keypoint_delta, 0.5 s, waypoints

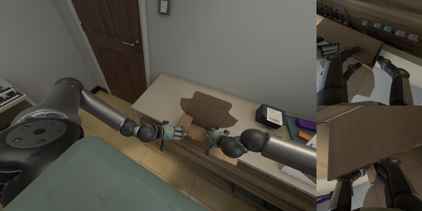R 313 617 290, 16 80 58, -76 -28 59, 0, tips 0 -6 141, 23 10 147, 0 7 147, -23 5 147. L 108 588 309, 68 63 38, -71 43 55, 72, tips 0 29 145, 23 -29 146, 0 -61 146, -23 -26 146. Base. Head 30 50. Camera 1446, 0 77 64, 100 0 0

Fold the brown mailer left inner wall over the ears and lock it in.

R500510500499502497499502497t500523487i500482492m500480490r500483491 L511489526494527448476536475t500499500i500502500m500516500r500500501 B500500500
